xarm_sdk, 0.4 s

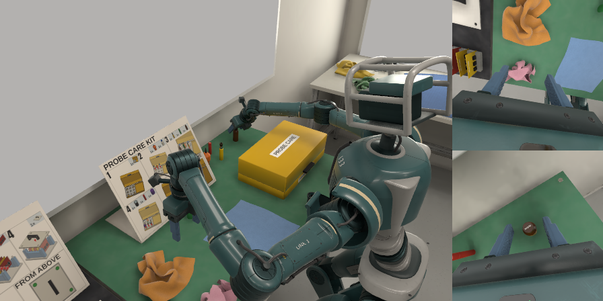R 744 -312 869, 58 -20 -79, -32 -95 1, 56. L 380 441 1048, 1 1 -100, 0 -100 -1, 69. Base. Camera -109 932 1753, 49 -67 -56, -81 -59 0
right.set_servo_cartesian([744.4, -311.6, 868.8, 179.5, -37.8, -18.4])
right.set_gripper_position(434)
left.set_servo_cartesian([380.1, 440.7, 1047.9, -179.6, -0.7, 0.2])
left.set_gripper_position(537)
base.move(0.0, 0.0, 0.0)

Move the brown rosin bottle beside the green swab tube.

right.set_servo_cartesian([745.9, -312.0, 846.9, 179.5, -37.9, -18.5])
right.set_gripper_position(388)
left.set_servo_cartesian([380.0, 440.6, 1047.9, -179.6, -0.7, 0.2])
